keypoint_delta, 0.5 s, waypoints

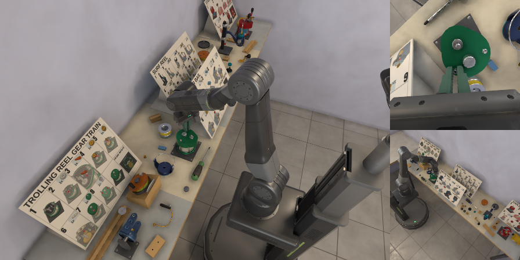R -36 900 754, -1 100 0, -80 -1 -60, 8. Base. Camera 1822, 0 77 64, 100 0 0

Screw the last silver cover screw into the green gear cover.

R500505501496500491505500507 B500500500
